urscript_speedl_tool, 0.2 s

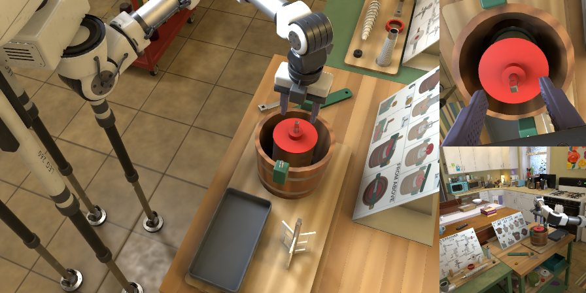R 140 733 622, 1 100 0, 91 0 -40, 58. Camera 987, -4 81 59, 100 5 0

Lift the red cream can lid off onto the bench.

speedl(in_tool([-0.009, 0.001, 0.005, 0.00, 0.00, 0.00]), a=5)
rq_move(121)
